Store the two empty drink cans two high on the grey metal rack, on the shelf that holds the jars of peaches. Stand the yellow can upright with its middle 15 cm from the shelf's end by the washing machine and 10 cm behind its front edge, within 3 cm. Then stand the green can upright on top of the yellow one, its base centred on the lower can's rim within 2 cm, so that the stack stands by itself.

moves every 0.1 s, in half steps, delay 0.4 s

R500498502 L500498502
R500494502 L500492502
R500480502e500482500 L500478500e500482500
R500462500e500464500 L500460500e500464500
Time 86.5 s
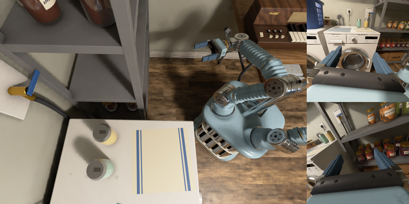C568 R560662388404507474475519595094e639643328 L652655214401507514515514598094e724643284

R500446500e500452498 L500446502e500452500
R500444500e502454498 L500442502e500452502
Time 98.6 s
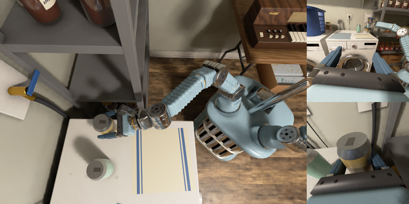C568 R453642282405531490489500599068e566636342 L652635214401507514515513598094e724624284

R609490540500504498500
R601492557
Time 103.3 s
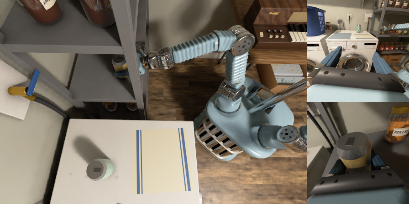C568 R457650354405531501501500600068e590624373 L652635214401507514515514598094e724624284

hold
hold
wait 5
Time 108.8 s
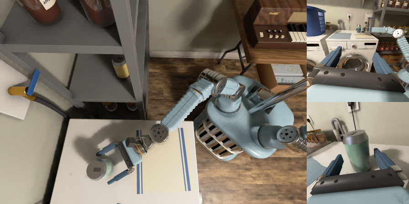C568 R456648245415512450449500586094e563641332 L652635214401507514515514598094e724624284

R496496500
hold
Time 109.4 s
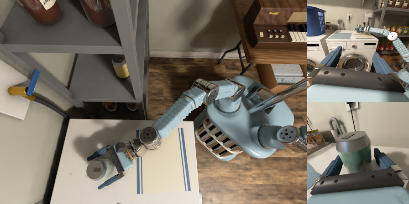C568 R448650241414512450449500586094e557650325 L652635214401507514515514598094e724624284

R500496502
hold
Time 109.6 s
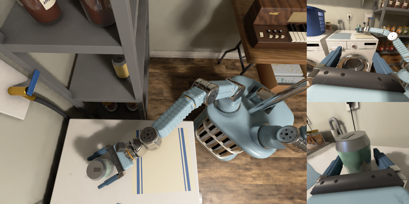C568 R448650241414512450449500586084e557650325 L652635214401507514515514598094e724624284

R500496502500500500497
hold
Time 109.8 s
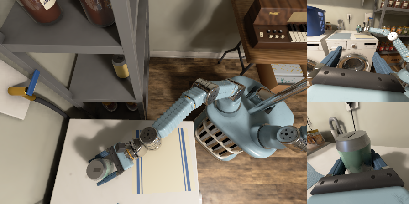C568 R449650241414512450449500586069e558650325 L652635214401507514515513598094e724624284

hold
hold
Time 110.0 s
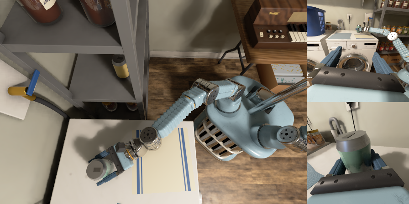C568 R448650241414512450449500586068e557650325 L652635214401507514515513598094e724624284

hold
hold
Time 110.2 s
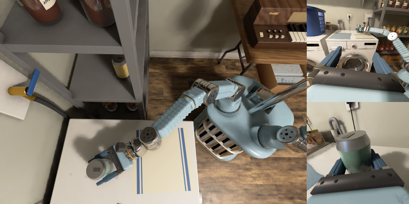C568 R448650241414512450449500586068e557650325 L652635214401507514515513598094e724624284

R510482505
R519466511
R540454521
R557454534500502500500
R571454543500504500500
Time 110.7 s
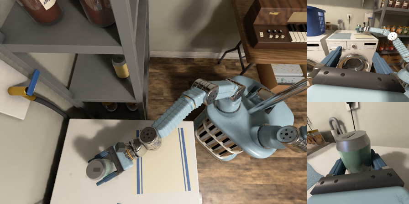C568 R448650241414512450449500586068e557651325 L652635214401507514515513598094e724624284

R580458546500506500500
R588464550500506500500
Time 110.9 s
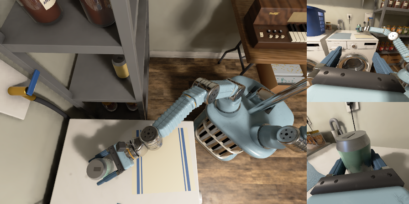C568 R449648242415512450449500586068e558649326 L652635214401507514515513598094e724624284

R592466553500506500500
R594466555500506498500
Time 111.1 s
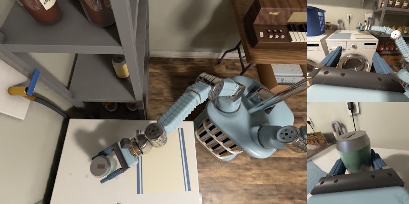C568 R455643245414512450449500586068e562643330 L652635214401507514515513598094e724624284

R595468557500506498500
R593468565500508498500
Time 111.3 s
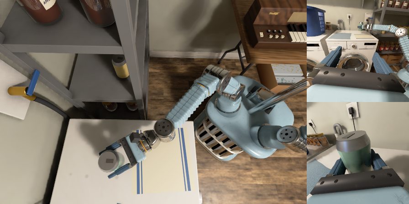C568 R460640248414512451450500587068e568636336 L652635214401507514515514598094e724624284

R588468574500510500500
R580470582500510500500
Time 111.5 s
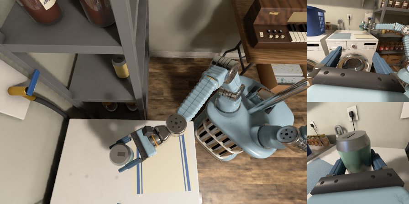C568 R471636254412511453453500588068e574630343 L652635214401507514515513598094e724624284

R573472589502512498500
R563474598502514498500
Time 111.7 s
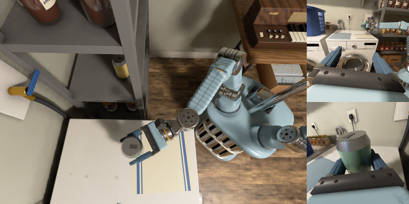C568 R480633260412512455454500589068e580626350 L652635214401507514515513598094e724624284

R556474604500516498500
R544478611500516498500
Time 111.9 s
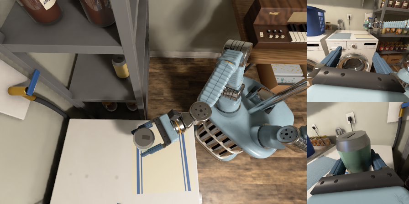C568 R487630265411511457456501590068e587623358 L652635214401507514515513598094e724624284

R537480614500516498500
R527482618502518500500
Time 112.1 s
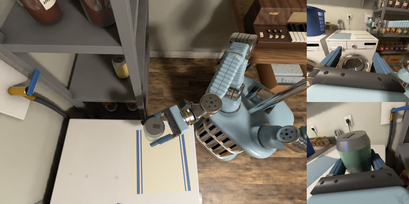C568 R495628273409511459459500591068e592622366 L652635214401507514515513598094e724624284

R521484621500520500500
R517484623500520498500e545522563
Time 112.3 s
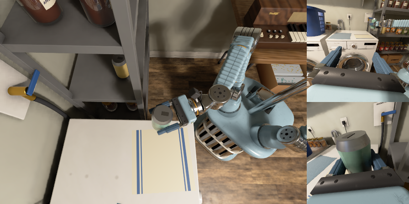C568 R502625285407511465465500594068e598622374 L652635214401507514515513598094e724624284

R513484621500518498500
R507484620500518498500
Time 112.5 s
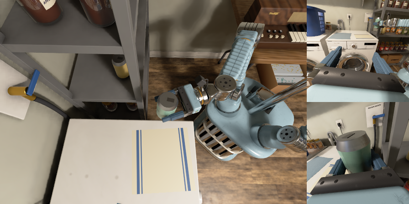C568 R506623296405512470470501595068e604623381 L652635214401507514515513598094e724624284

R499486622502520500500
R485486619500520500500
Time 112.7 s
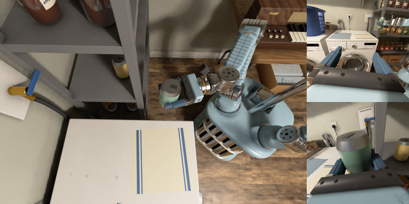C568 R508622307404511476476500597068e609624387 L652635214401507514515513598094e724624284

R471486615500518500500
R445486600500516500500
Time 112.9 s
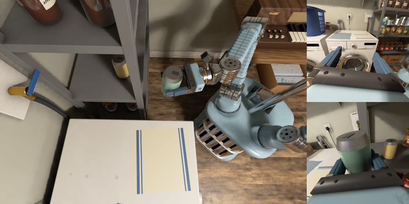C568 R509620319402512482482501598068e613627393 L652635214401507514515514598094e724624284

R426488582500512500500
R410492553500508500500
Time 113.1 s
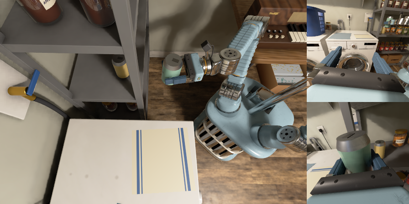C568 R509619331401512488488500599068e617629398 L652635214401507514515514598094e724624284

R404494529
R413496511
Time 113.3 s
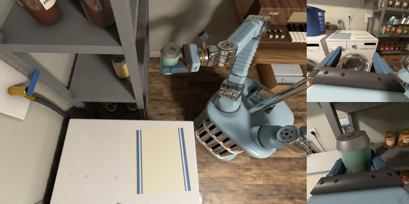C568 R507618342401512494494501600068e620630400 L652635214401507514515514598094e724624284

R428496503
R446496500
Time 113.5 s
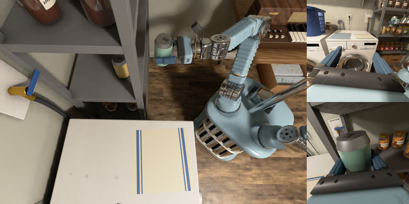C568 R500617350401512498498501600068e619630399 L652635214401507514515514598094e724624284

R462496499
R480498498
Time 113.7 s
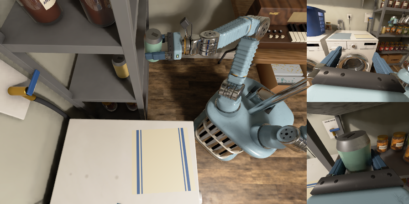C568 R490617354401512500500501600068e614628395 L652635214401507514515514598094e724624284

R494498498500502500500
R500496500
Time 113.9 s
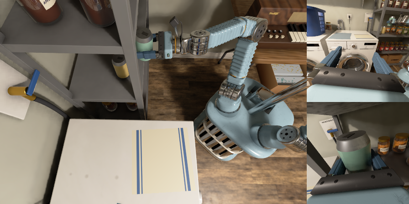C568 R482617355401512500500500600068e610626392 L652635214401507514515514598094e724624284

hold
hold
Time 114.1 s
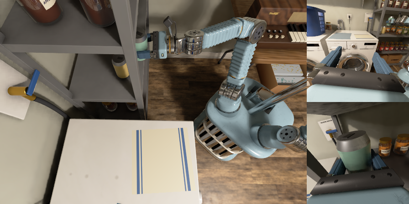C568 R479616355401512500500501600068e607625389 L652635214401507514515514598094e724624284

R484498499
R466498499
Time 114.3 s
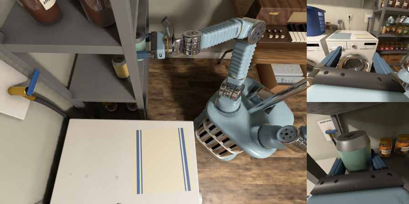C568 R477617354401512500500501600068e606625388 L652635214401507514515514598094e724624284

R446498500
R440498501
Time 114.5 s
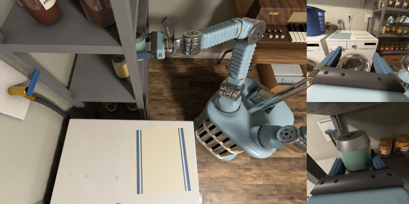C568 R477616354401512501501501600068e606625388 L652635214401507514515514598094e724624284

R436496501
R438496501
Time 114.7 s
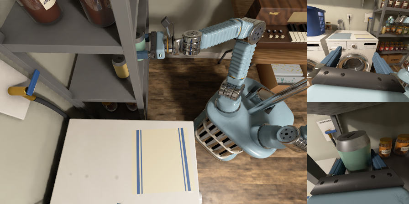C568 R477616354401512501501501600068e605625387 L652635214401507514515514598094e724624284

R448500500
R462504499
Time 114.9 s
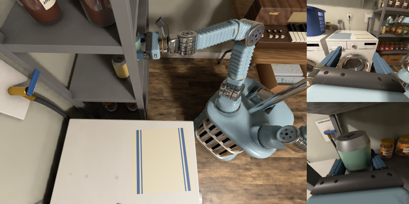C568 R471617354401512501501501600068e602624384 L652635214401507514515514598094e724624284

R480508501
R492508503
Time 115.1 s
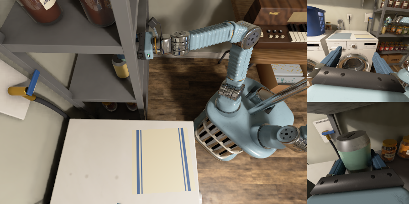C568 R464617354401513501501501600068e597624379 L652635214401507514515514598094e724624284

hold
R502500500
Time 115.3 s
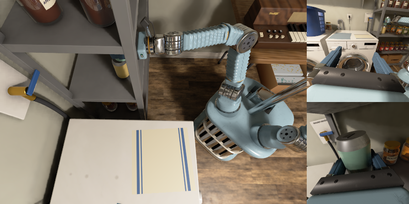C568 R459617354401513501501501600068e593624375 L652635214401507514515514598094e724624284

hold
hold
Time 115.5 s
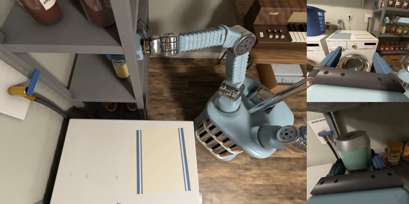C568 R456618354401512501501501600068e591624373 L652635214401507514515513598094e724624284

hold
R502498502500500500526
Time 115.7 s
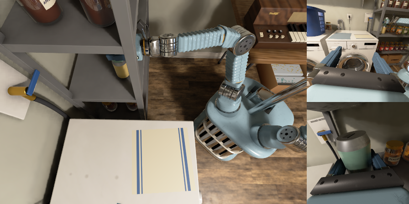C568 R456619354401512501501500600068e591624373 L652635214401507514515514598094e724624284

hold
hold
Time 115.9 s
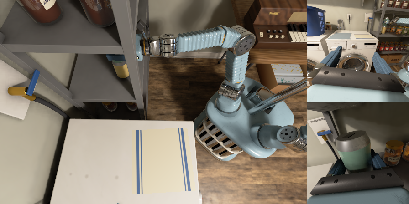C568 R456619354401512501501500600068e591624373 L652635214401507514515514598094e724624284

hold
hold
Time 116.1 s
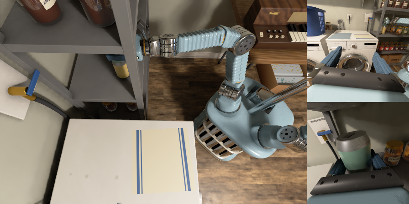C568 R456619354401512501501500600068e591624373 L652635214401507514515514598094e724624284

hold
R510496501
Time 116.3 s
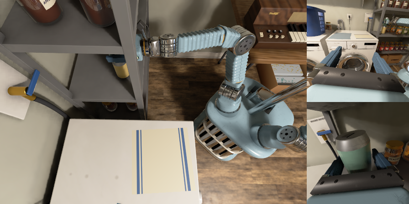C568 R456620354401512501501500600091e591624373 L652635214401507514515514598094e724624284

R526496500
R550496500
R574494500
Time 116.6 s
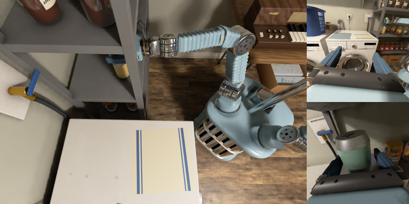C568 R456620354401512501501500600094e591624373 L652635214401507514515514598094e724624284

R592496501
R604498500
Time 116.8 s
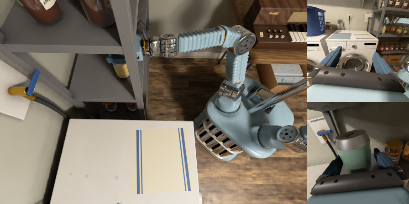C568 R457620354401512501501500600094e591624373 L652635214401507514515514598094e724624284

R608498500
R608496500
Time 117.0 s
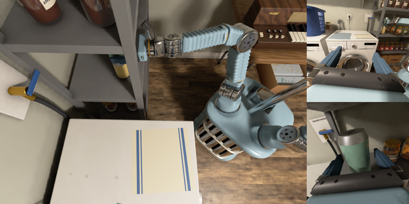C568 R462619354401512501501500600094e594624377 L652635214401507514515513598094e724624284

R596498499
R582498500
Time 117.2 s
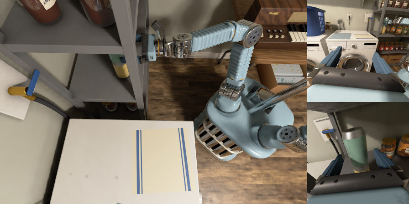C568 R469619354401512501501500600094e601624383 L652635214401507514515514598094e724624284

R562500499
R546498501
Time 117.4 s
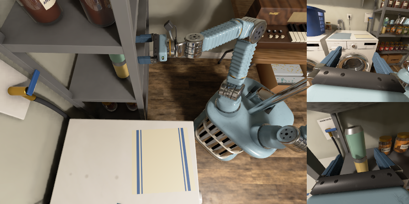C568 R482619354401511501501500600094e608626390 L652635214401507514515514598094e724624284

R528500500
R514498501
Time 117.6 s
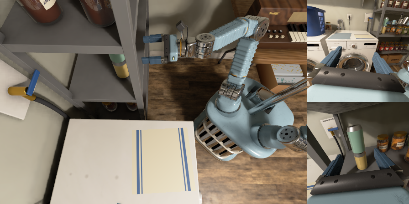C568 R491619354401511501501500600094e614628395 L652635214401507514515514598094e724624284

hold
hold
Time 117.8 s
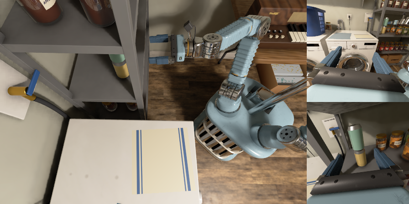C568 R497619354401512501501500600094e618629399 L652635214401507514515514598094e724624284

hold
hold
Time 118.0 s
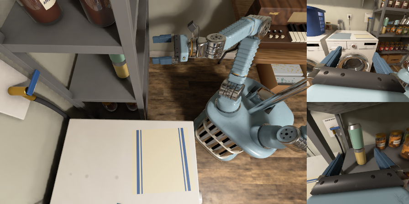C568 R499619354401512501501500600094e620630400 L652635214401507514515514598094e724624284

hold
R500498500
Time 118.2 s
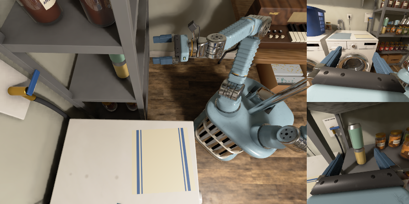C568 R500619354401512501501500600094e620630400 L652635214401507514515514598094e724624284

hold
hold
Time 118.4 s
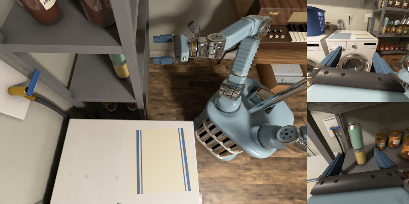C568 R500619354401512501501500600094e620630400 L652635214401507514515514598094e724624284

hold
hold
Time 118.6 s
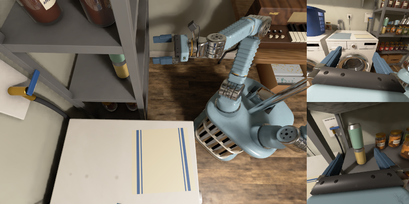C568 R500619354401512501501500600094e620630400 L652635214401507514515514598094e724624284

hold
hold
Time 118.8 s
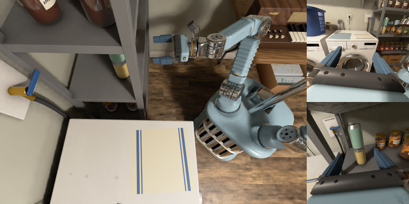C568 R500619354401512501501500600094e620630400 L652635214401507514515514598094e724624284

done
